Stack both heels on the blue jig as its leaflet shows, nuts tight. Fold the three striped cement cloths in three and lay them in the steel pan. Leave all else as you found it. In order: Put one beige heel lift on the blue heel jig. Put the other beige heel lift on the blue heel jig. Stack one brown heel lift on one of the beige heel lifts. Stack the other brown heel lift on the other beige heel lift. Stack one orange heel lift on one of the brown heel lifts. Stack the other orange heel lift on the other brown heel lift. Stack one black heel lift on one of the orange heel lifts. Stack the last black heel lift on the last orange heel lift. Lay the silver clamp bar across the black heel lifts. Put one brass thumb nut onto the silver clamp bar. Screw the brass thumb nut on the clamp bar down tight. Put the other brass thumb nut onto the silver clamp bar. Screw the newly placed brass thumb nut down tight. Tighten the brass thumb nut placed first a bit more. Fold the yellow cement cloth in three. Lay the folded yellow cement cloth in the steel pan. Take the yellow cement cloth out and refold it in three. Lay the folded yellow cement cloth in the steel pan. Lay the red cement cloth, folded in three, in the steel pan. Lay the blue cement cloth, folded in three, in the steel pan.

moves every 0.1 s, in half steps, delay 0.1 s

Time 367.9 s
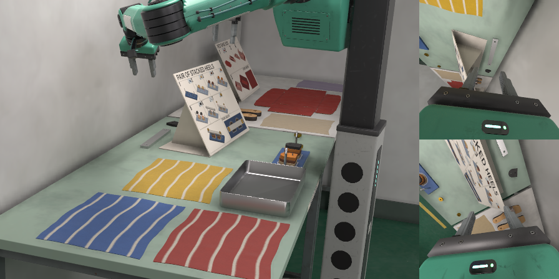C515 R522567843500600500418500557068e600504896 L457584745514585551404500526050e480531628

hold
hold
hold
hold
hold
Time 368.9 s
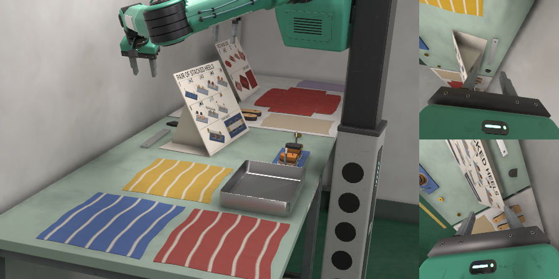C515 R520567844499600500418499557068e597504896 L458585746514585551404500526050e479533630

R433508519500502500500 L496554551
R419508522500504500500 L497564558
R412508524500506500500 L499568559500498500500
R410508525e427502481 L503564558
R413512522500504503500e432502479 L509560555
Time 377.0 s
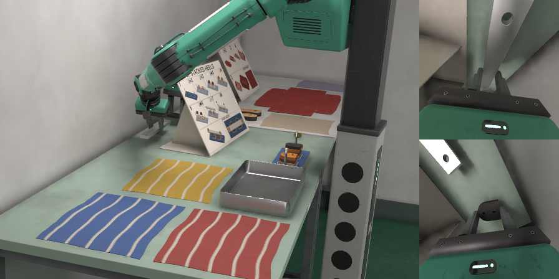C515 R481645854500600500421500562049e551530873 L465642801514585551403500526030e482565688

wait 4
L501498496
hold
hold
L501496499
R501494499 L501494499
R503482497e494488500 L500488494
R503466497 L498478487
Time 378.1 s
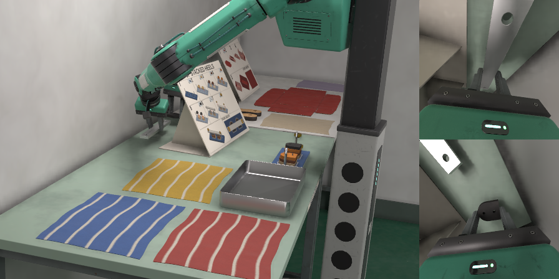C515 R481644854500600500421500562049e551529874 L465642801514585551403500526030e481565687

R503442497 L497460477
R504420496 L495444470
R504402496 L493434466
R504396496 L493432463
R504394496 L493430463
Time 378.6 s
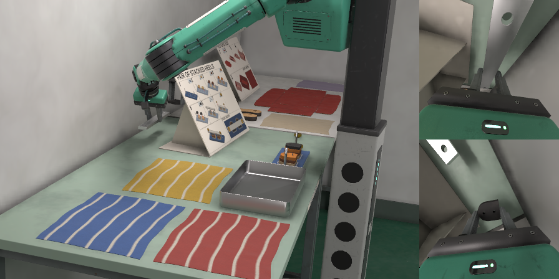C515 R481628854500600501421499562049e555519879 L463631795514585551403500526030e478560679

R504396496e513442515 L493428463
R504396496 L493430463e483466462
R504396496499498499500 L492430462e485464464
R505396494499494499500 L492430462e486464465
R507400496500488500500 L493430463
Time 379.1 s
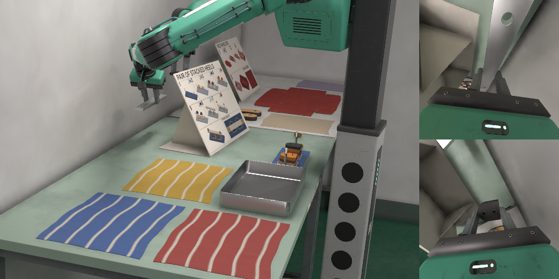C515 R481600854500600500421500561049e560503884 L461613786514585551403500526030e473551667

R510406493500480500500 L493428463
R515418490500472500500 L495430465
R522440480500468500500 L495432465
R529462472501466499500 L493430463
R536484465501464499500 L495428462
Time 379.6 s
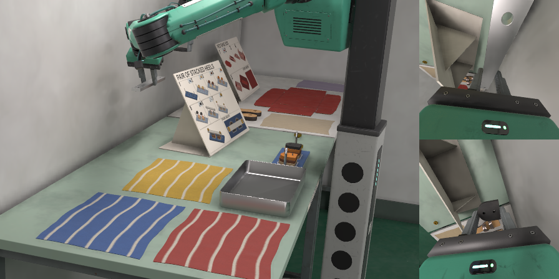C515 R485577851500600500409500542049e568492887 L458593775514585551403500526030e471541655

R540494461500464500500 L495430462
R543500461500464500500 L499436460
R543500461500464500500e504498501 L504446457
R541500459500464500500e503494500 L513462449
R541500459500464500500 L522478441
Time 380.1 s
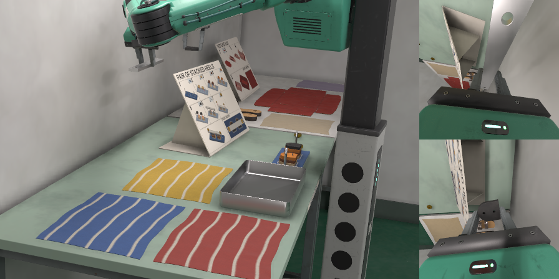C515 R494576842500600500401500512049e571491888 L458578766513585551403500526030e471534647

R541500459500464500500 L531492435
R541500459500464500500 L535498431
R540500461500464500500 L538502431
R540502461500464500500 L538504431
R541502459501466499500 L536504433
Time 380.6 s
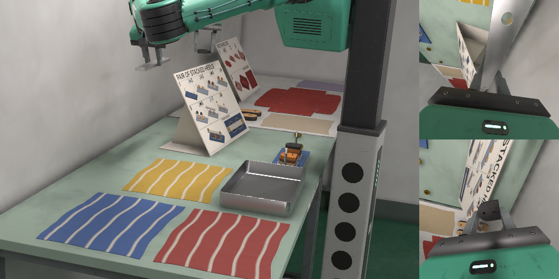C515 R505577831500600500402500478049e573491889 L465576748513585551403500526030e478531629

R541500459501466499500e493496496 L536502433e539474438
R540500461500464500500e493494496 L534502435e539472444
R541500462500464500500 L531502441e538476451
R540502464500466500500 L524500457
R536502468500470500500 L516498474
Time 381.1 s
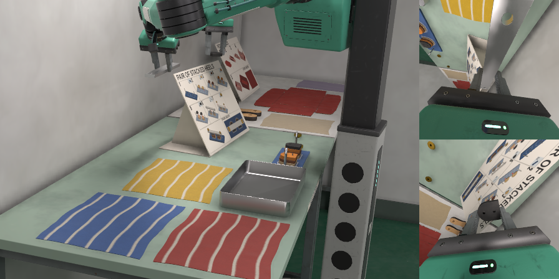C515 R516577820500600501417500445049e572490889 L474577730514585551403500526030e491523611

R528500477499478499500 L508498488
R518500484499486499500
R510500493500492500500 L503498500
L503498500
hold
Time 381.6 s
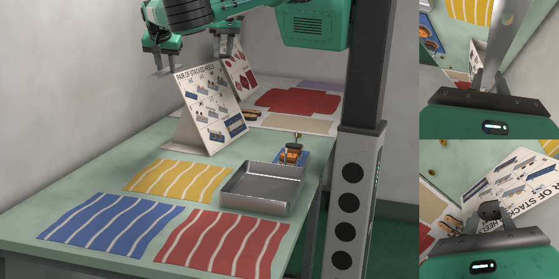C515 R521577815500600500426500433049e571491888 L476577728514585551403500526030e492523610

hold
hold
R503498500
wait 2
B497500500
L504498501 B487500500
R506498500 B474500500
L511494497501500501500 B461500500
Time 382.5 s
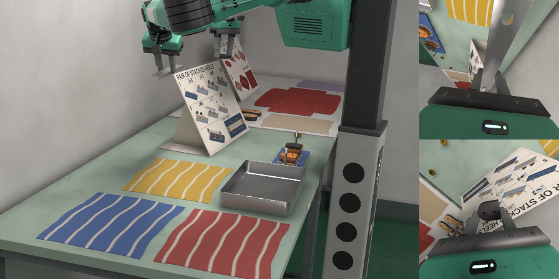C515 R522578815501600500426500433049e573491887 L477578727514585551403501526030e494523609

B450500500
B442500500
B438500501
B438500501
B442500500
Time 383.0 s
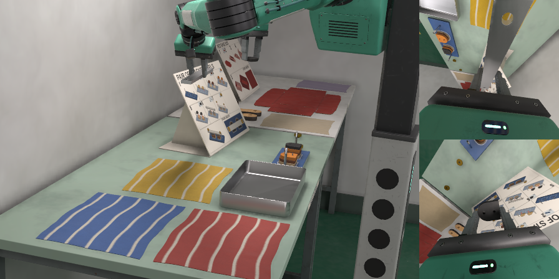C515 R552577802500600500426500432049e604491874 L506577714514585551403500526030e525523595

B449500500
B457500500
L499498501 B470500500
B483500500
hold
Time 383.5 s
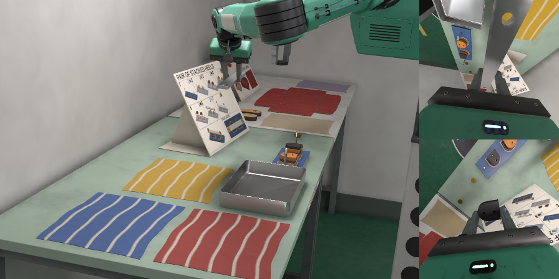C515 R572577794500600500426500432049e620491867 L526577706513585551403500526030e542523589

hold
hold
hold
hold
hold
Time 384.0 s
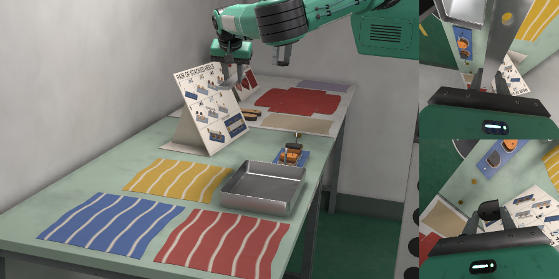C515 R572577794500600500426500432049e622491866 L526578706514585551403500526030e543523588

hold
hold
R500504497500496500500
R504506490500490500500
R507512481500480500500 L504496498
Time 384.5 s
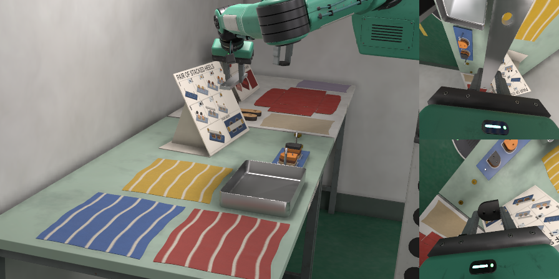C515 R572578793500600500427500432049e621491866 L527578706514585551403500526030e543523588

R505518474500472500500
R503524470500468500500
R503528467501466501500
R503528467501466501500
R503526467499464501500
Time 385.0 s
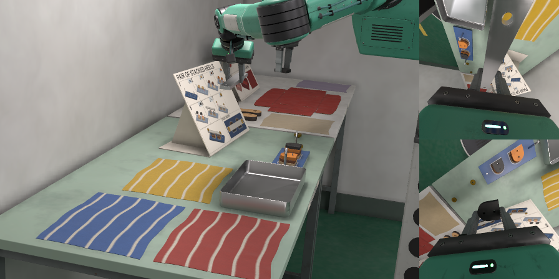C515 R573584786500600501449501414049e612495862 L527577706514585551403500526030e543523588

R505526466499464501500e463510478
R506526467500464500500
R505526469500464500500
R503528467500466500500
R503528467500466500500
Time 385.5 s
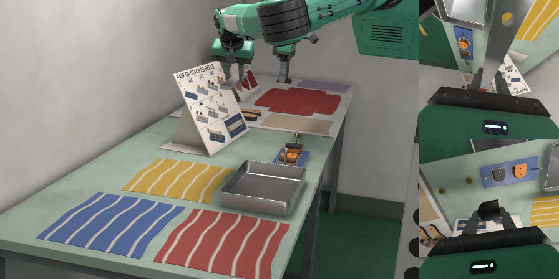C515 R573592777500600500481500402049e602498856 L527577706514585551403500526030e543523588

R505526469500466500500
R505526469500464500500
R503526467499464501500
R503526467499464501500
R506528467500464500500e462510464
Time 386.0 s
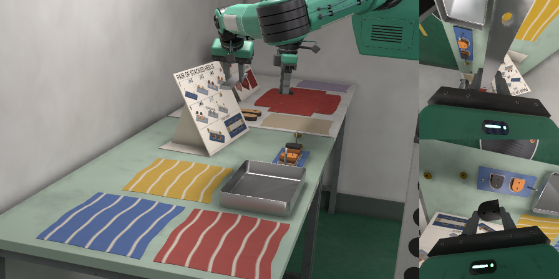C515 R573599768500600499513499401049e593503849 L527577706514585551403500526030e543523588

R505526469501466501500
R505526466501466501500
R506526467500464500500
R506526467500464500500
R506526467499466501500
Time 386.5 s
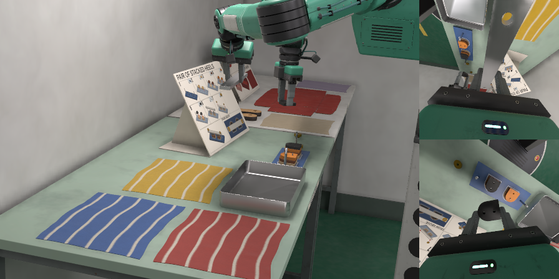C515 R574607759500600500545500411049e583507839 L527577705514585551403500526030e544523588

R506526467499466501500
R508526469500464500500
R506524467500464500500
R508526466500464500500
R508526466500464500500
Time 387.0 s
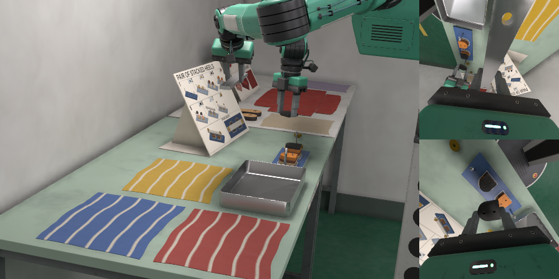C515 R575613751500600500569500428049e577510831 L527577706514585551403500526030e543523588

R506526467500466500500
R506524467499466501500
R506526467500464503500
R508526469501466501500
R508528471500470500500
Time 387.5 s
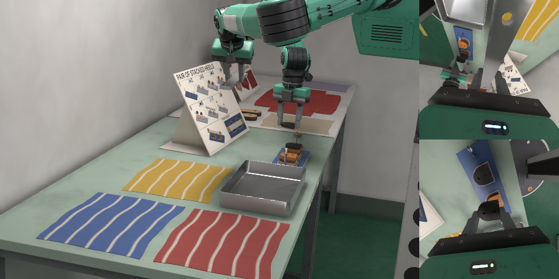C515 R576621741500600500591500458049e570515817 L527577706514585551403500526030e543523588

R505532477500476500500
R504536487500486500500
R504538496500494500500
R503538500
R503534500499498501500
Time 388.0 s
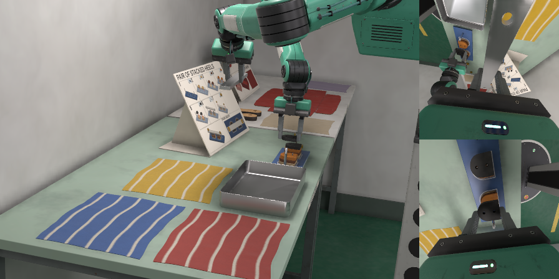C515 R577630736500600500596500472049e568520812 L527577705514585551403500526030e543523588

R503526500
R503516503
hold
R501500501
hold
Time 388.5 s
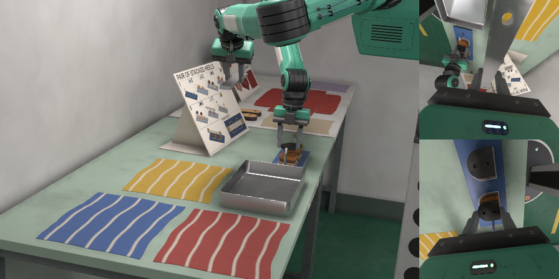C515 R577636736500600500596500473049e569525811 L527577706514585551403500526030e543523588

hold
R503500500
R504502498
R506504500
R506506500
R504506498
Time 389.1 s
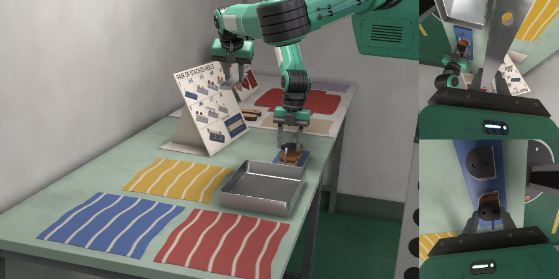C515 R577637736500600500596500473049e569526810 L527577706514585551403500526030e543523588

R504506498
R504508498
R504508498
R503508500
R501508501
